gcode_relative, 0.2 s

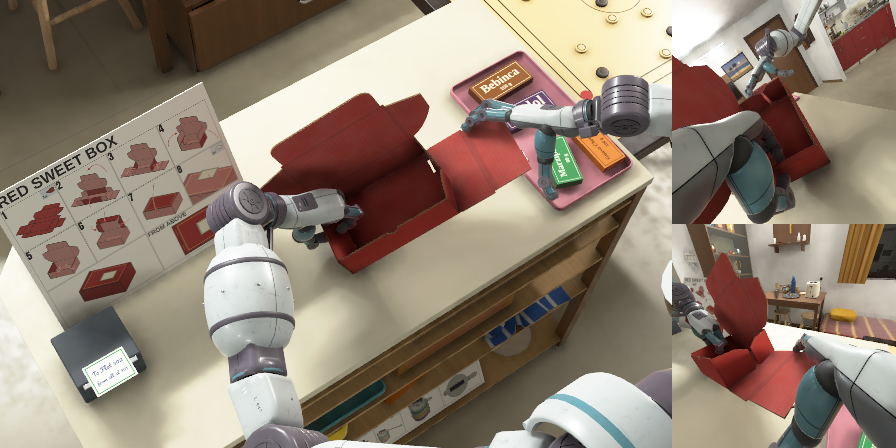R 634 -166 128, -8 52 -85, 99 16 1, 119, tips 22 -45 130, 30 160 130, 5 161 131. L 728 146 40, -3 -30 -95, 11 95 -30, 8, tips 23 -37 133, 28 -72 131, 9 -58 80. Base. Camera -32 662 1627, 42 -29 -86, -55 -84 1

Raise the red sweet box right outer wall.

T1 M100 (thumb) 1.0 10.1 10.1
T1 M100 (index) -4.0 -11.5 12.0
T1 M100 (middle) -0.3 -46.2 5.3
T2 G91 G1 X0.0 Y0.0 Z0.0 A0.0 B0.0 C0.0 S0.0
